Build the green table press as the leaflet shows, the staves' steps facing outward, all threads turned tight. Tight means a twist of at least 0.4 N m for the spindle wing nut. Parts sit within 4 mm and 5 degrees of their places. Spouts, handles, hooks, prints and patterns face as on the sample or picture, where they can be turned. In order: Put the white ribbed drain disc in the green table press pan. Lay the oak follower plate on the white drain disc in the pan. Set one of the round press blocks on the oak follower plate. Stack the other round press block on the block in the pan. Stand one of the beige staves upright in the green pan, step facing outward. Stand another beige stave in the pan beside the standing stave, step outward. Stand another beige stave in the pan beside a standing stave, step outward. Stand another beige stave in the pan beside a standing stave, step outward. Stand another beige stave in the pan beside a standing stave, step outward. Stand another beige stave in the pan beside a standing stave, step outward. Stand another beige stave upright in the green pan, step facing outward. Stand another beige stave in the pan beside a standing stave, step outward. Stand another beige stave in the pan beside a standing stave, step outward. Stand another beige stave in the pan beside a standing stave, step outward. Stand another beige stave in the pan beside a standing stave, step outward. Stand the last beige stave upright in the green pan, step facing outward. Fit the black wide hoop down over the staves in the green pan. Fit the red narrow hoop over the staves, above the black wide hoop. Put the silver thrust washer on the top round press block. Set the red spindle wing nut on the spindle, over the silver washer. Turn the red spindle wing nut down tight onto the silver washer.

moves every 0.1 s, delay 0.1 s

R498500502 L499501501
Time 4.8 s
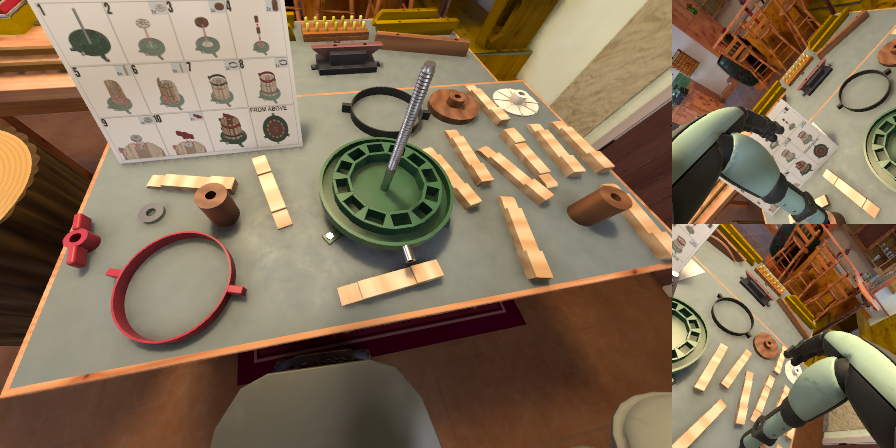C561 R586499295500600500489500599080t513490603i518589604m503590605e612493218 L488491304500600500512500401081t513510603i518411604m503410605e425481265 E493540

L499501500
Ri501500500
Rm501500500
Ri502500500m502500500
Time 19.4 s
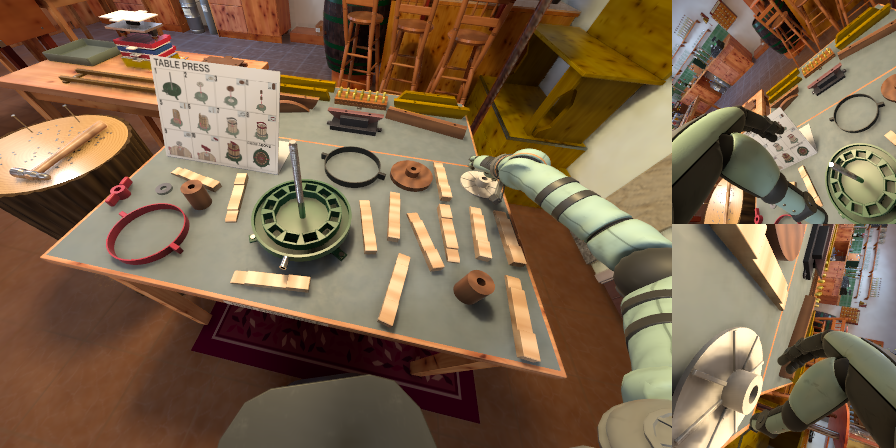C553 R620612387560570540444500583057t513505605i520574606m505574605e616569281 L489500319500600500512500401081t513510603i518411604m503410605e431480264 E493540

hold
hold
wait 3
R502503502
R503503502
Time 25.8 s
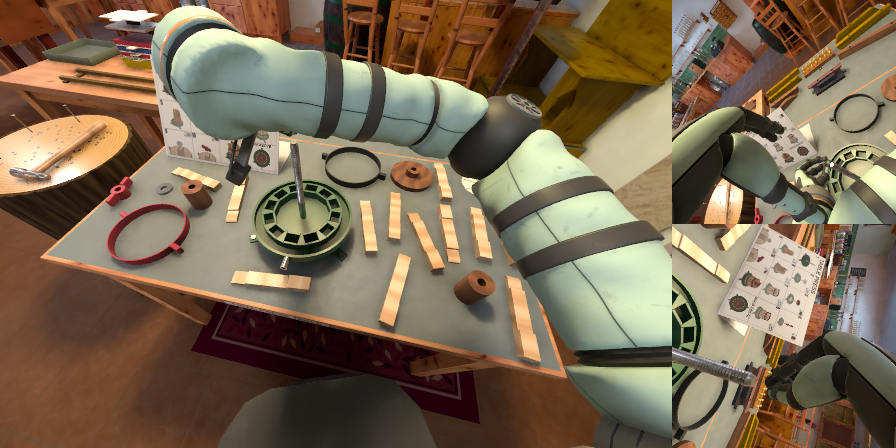C553 R482552340553569549432500574000t513535604i520541605m505541605e548536311 L490500319500600500512500401081t513510603i518411604m503410605e433480264 E493540

hold
R507502503500501502500t500503499m500499499
R514502506501502504500t500495500i501507501m501507501
R524503509503503507500t500480501i502521502m501522502
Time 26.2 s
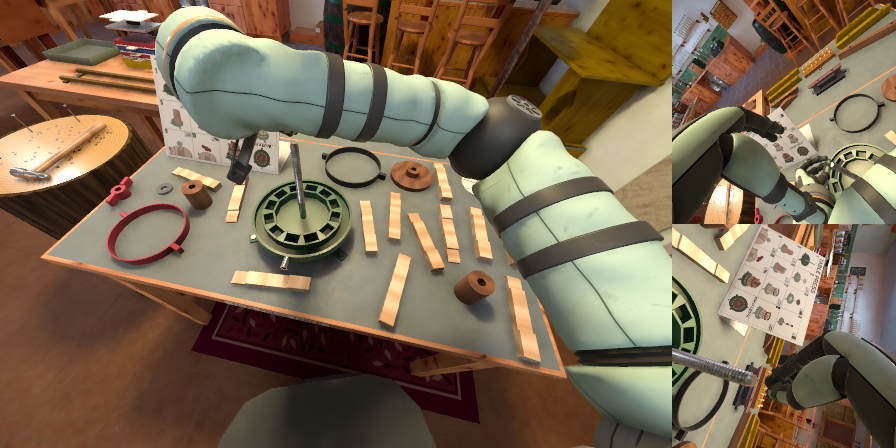C553 R482553340553570548433499574000t513535604i520541605m505541605e549537311 L490500319500600500512500401081t513510603i518411604m503410605e433480264 E493540

R532504512504505510500t500471501i502531501m501531501
R541506515504507512500t500474500i500526500m499525500
R547508517504509514500i498517498m499515499
R549511518504509515500i498508497e541518495
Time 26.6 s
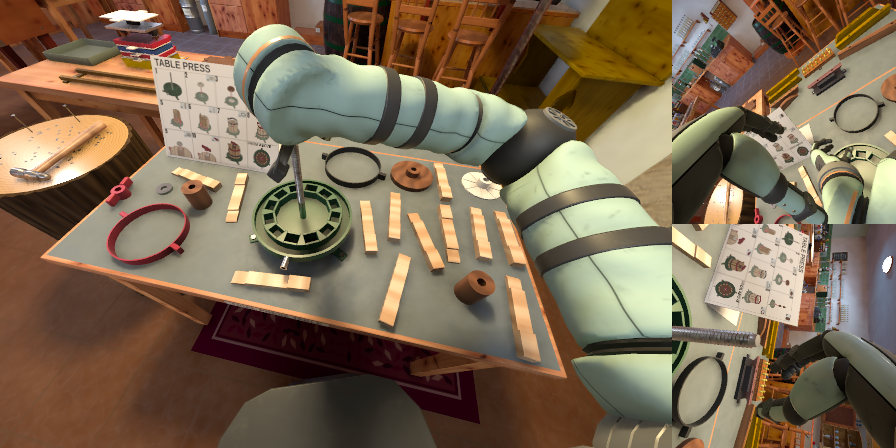C553 R496554345546574549440486578043t513512606i522566608m506568606e564541312 L490500319500600500512500401081t513510603i518411604m503410605e433480264 E493540

R549512519503509515500
R549513520502510515500i500502499
R549515519502510515500
R549516519502510515500
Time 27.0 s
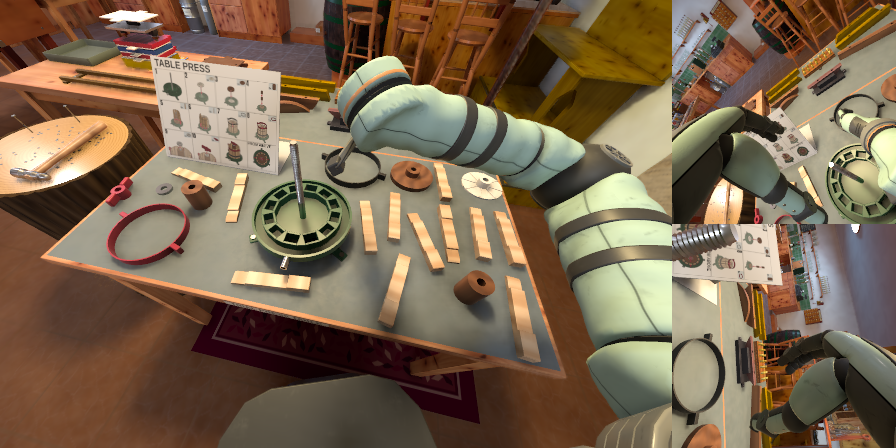C553 R516559352534581547457469585056t512505605i520573605m505574606e585550307 L490500319500600500512500401081t513510603i518411604m503410605e432480264 E493540

R549517519502510516500
R549518518501510515500
R548519518500510515500
R548520518500510515500
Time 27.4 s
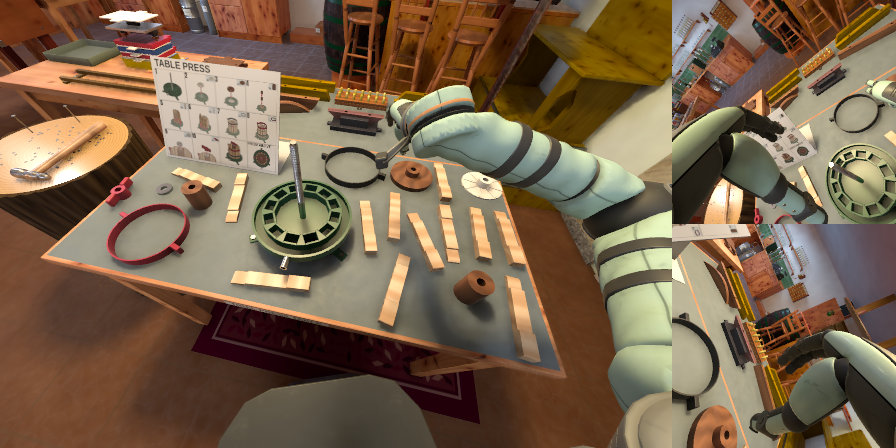C553 R537566359521587545479459589057t512504604i520574605m505574606e604555297 L490500319500600500512500401081t513510603i518411604m503410605e432480264 E493540

R548520518500510515500e526501476
R548521518499510516500
R547521518499510516500
R547522517499509515500
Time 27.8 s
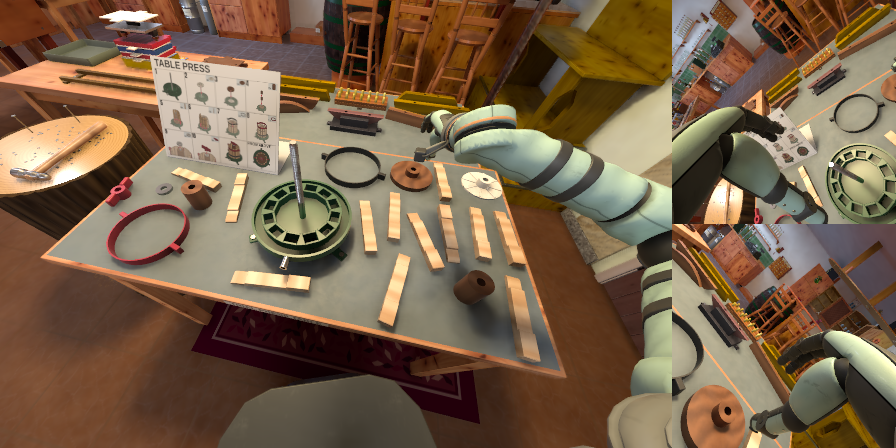C553 R558575367506590542503457590057t512504604i520574605m505574606e617557285 L489500319500600500512500401081t513510603i518411604m503410605e432480264 E493540

R547523516498509515500
R547524516498510515500
R546524516498510515500
R546525516497509515500
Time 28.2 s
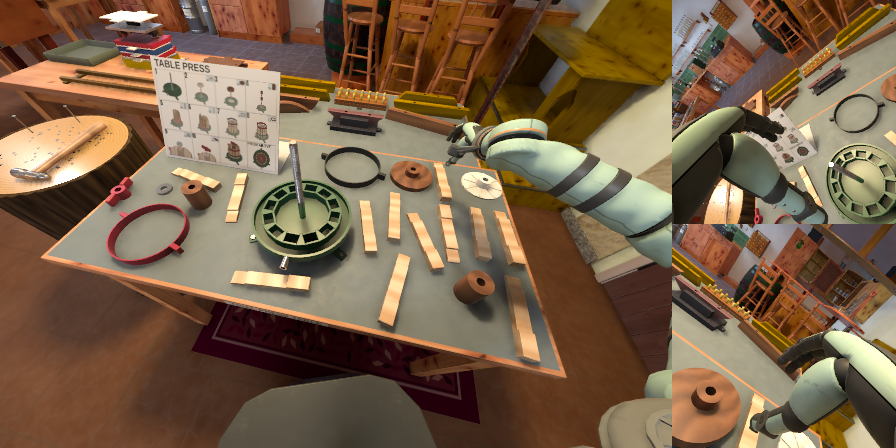C553 R578585373490591540526463589057t512504604i520574605m505574606e623558277 L489500319500600500512500401081t513510603i518411604m503410605e432480264 E493540

R546526515497509515500e505500493
R547527514497509515500
R546528514496509515500
R545528514496509515500
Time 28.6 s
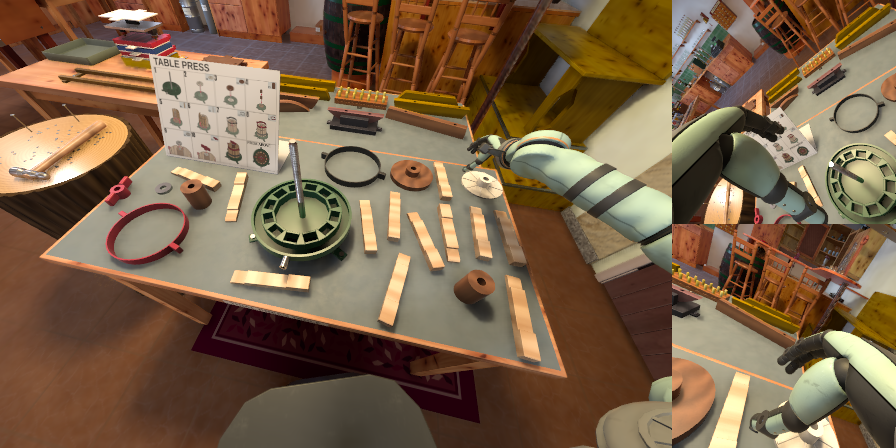C553 R598595379474589539545476586057t512504604i520574605m505574606e624560274 L489500319500600500512500401081t513510603i518411604m503410605e432480264 E493540

R544529514496508515500
R539527512496507513500
R532523510496506510500
R524517509497504507500
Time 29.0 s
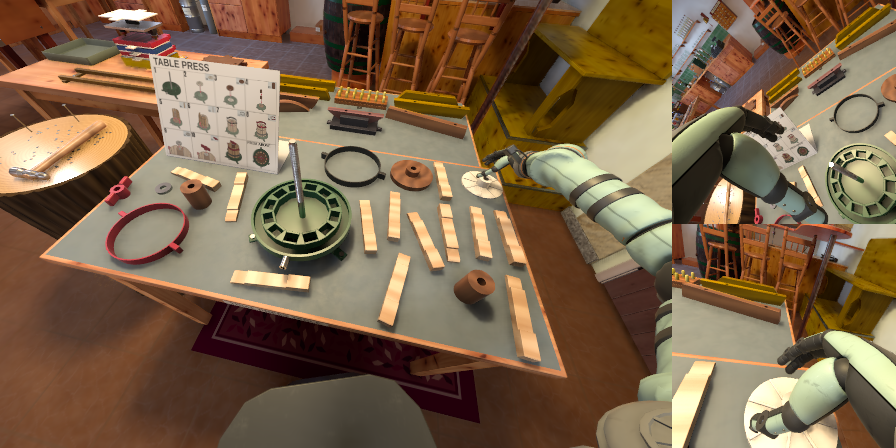C553 R616607384459583538559493580057t512504604i520574605m505574606e621565277 L489500319500600500512500401081t513510603i518411604m503410605e431480264 E493540

R516512507498503504500
R509506504
R504503503500501500500
R503502503
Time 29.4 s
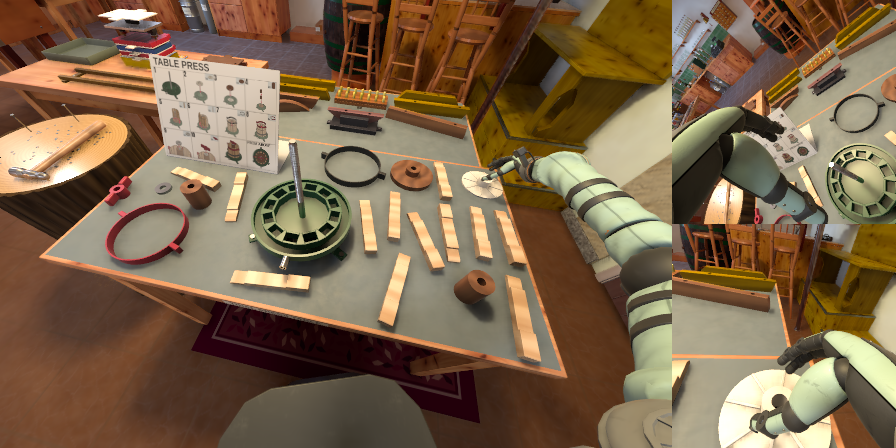C553 R622611386454581537563500578057t512504604i520574605m505574606e617568281 L489500319500600500512500401081t513510603i518411604m503410605e432480264 E493540

hold
R503503503t500503500i500498500m500497500
R504508501t500505500i500495500m500495500
R506514500
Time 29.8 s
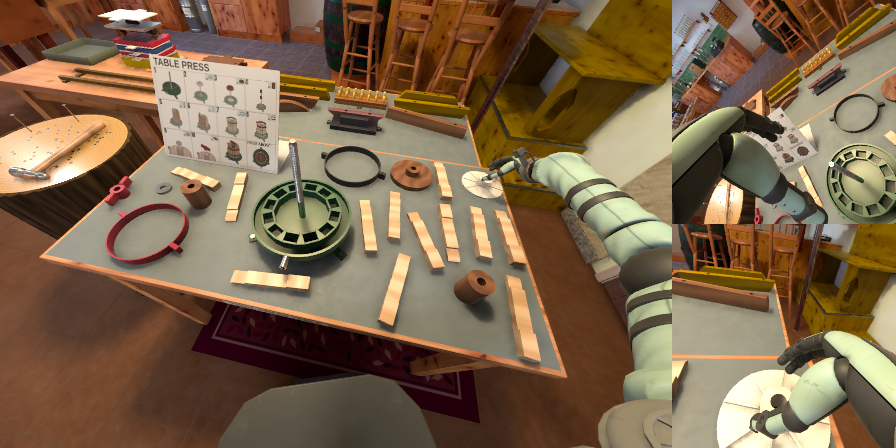C553 R623612386455581537563499578056t512505605i520574605m505574606e617568281 L489500319500600500512500401081t513510603i518411604m503410605e432480264 E493540

R506516501t500505500i500495500m500495500
R504515502t500504500i500495500m500494500
R503510502t500504500i500495500
R503505503t500504500i500495500m500494500
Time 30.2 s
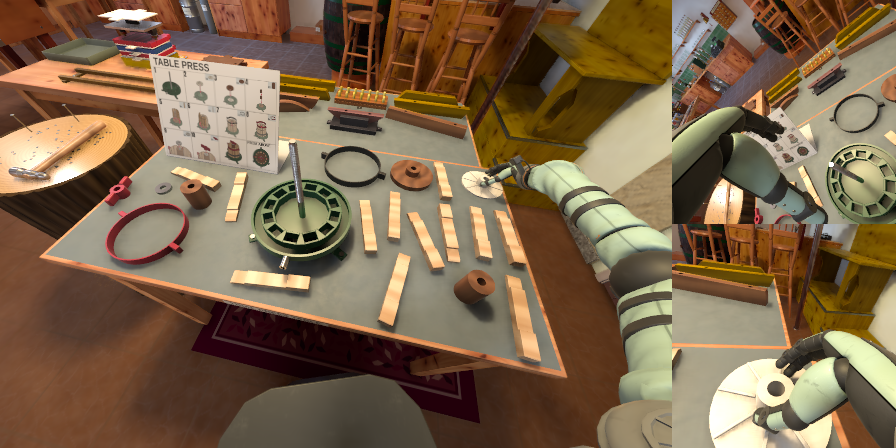C553 R624617385455581537563499578045t513510605i520568605m505567606e616571281 L489500319500600500512500401081t513510603i518411604m503410605e432480264 E493540

Rt500504500i500495500m500494500
Rt500504500i500495500m500494500
Rt500504500i500495500m500494500
Rt500501500i500495500m500499499
